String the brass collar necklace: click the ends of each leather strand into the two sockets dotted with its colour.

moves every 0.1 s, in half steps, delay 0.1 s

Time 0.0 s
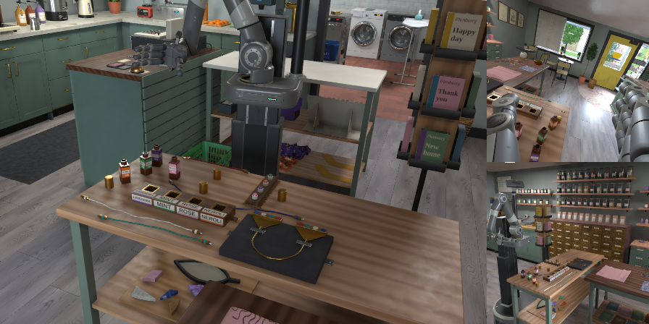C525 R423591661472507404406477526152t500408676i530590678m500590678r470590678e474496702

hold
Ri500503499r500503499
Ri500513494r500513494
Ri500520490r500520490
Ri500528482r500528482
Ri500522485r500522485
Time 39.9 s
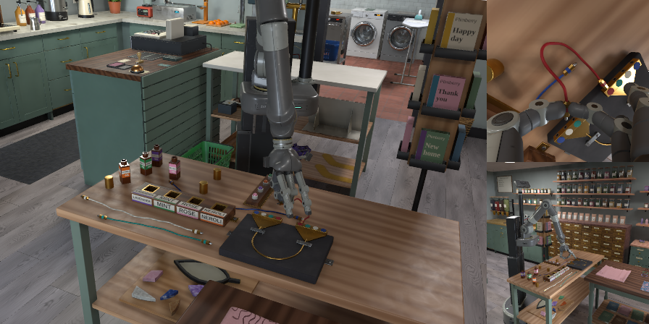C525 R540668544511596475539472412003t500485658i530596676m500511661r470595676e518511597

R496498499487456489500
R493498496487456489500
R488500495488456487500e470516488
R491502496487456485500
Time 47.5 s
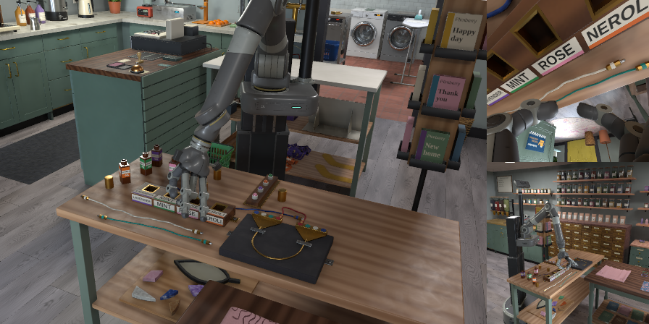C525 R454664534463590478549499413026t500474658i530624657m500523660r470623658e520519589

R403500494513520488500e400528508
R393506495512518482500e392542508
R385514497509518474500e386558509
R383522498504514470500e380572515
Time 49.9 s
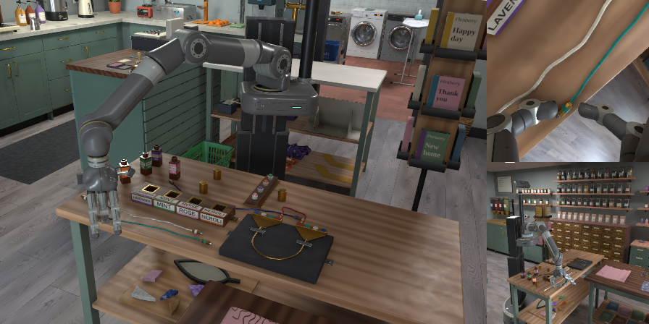C525 R402682533504599491534490407029t500473658i530624657m500525660r470624657e459561598

hold
Rt500505501m500495500
hold
Rm500495500
Rt500503500m500495500
Rt500503500m500495500
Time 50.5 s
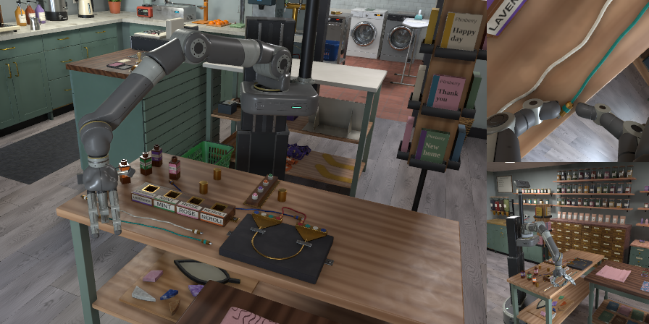C525 R402682533503599491534490407020t500477658i530624657m500521660r470624657e459561598

Rt500503500m500495500
Rt500503500m500495500
Rt500504500m500495500
Rt500501499m500496498
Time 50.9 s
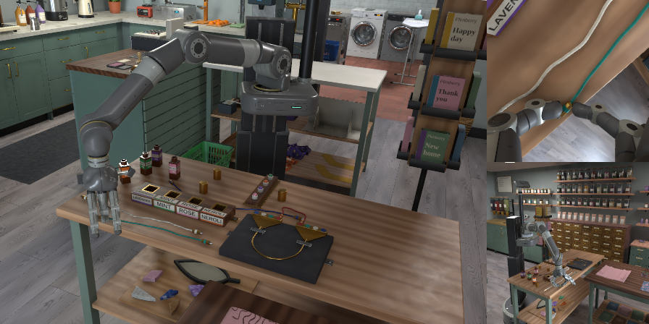C525 R402682533504599491534490407013t500480658i530624657m500516661r470624657e459561598

Rt500501498i500497503m500496497r500497503
R500498500t500503498i500495504m500495497r500495504
R500488500i500494505m500496499r500494505
R500478500t500503499r500497503
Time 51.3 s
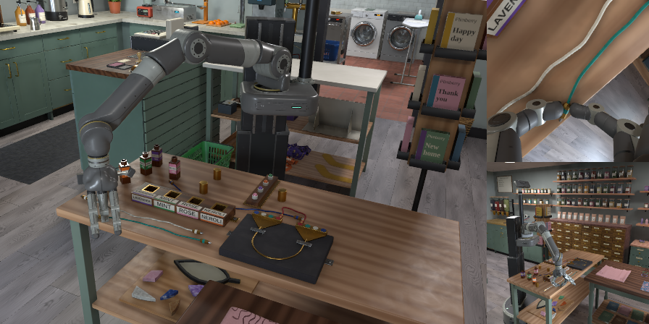C525 R402682533504599491534490407007t500481657i530622659m500512659r470623659e459561598

R500472500t500503499i500496503m500496499r500496503
R500466500t500504499i500496503m500495498r500496503
R500462500t500505498i500496503m500494497r500497502
R500470500i500497503m500493497r500497502
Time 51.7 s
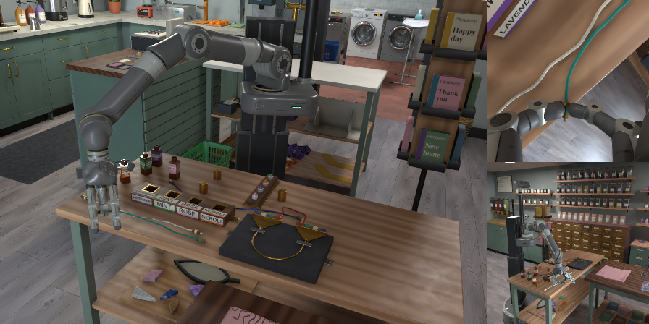C525 R402678533503599490534490407004t500483657i530618663m500511659r470618663e460557599

R500484500t500506497i500497502m500492496r500497502
Ri500497502m500491495r500497502
Rt500507497i500499500m500490495r500497502
Ri500498501m500489494r500497502
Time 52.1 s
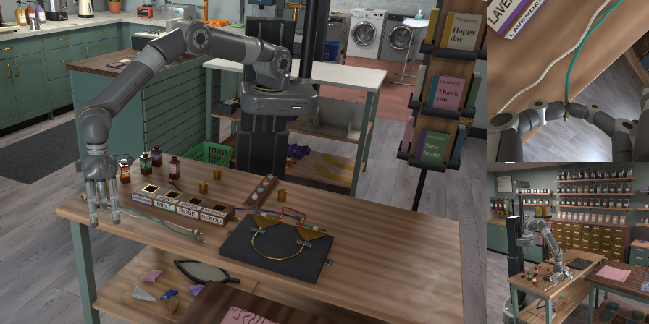C525 R402673533503599490534490407004t500484657i530613666m500511660r470613666e461554600

hold
R502498501498500499500t500508496i500497502m500487493r500497502
R505494503493500498500
R505488505489500497500t500509495i500497502m500485492r500497502
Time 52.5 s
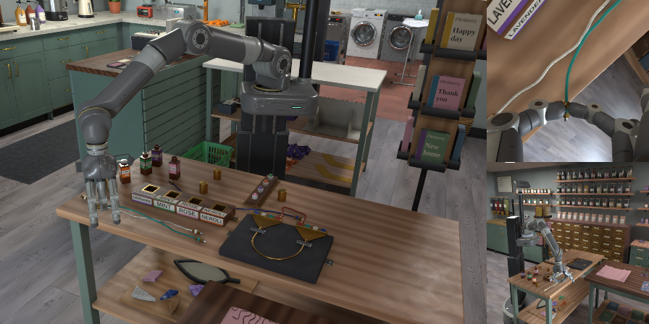C525 R402673533504599490534489407003t500484658i530611667m500511660r470611668e461554600

R509482504486500496500t500510495i500497502m500484491
R513480501486500494500t500511494i500497502m500483490r500497502
R516472498484500494500
R520466496484502494500t500512493i500497502m500482488r500497502
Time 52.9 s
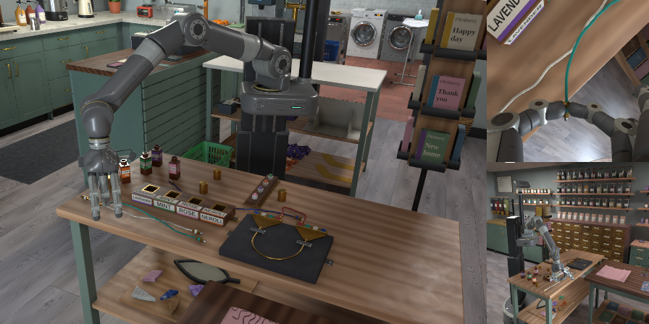C525 R404669534507598480534479408003t500484658i530608669m500511661r470608669e458548606

R523456493481502493500
R528452490481502493500i500497502m500480487r500497501
R532444489481502493500
R538436487481502493500t500513492i500497501m500479486r500497501
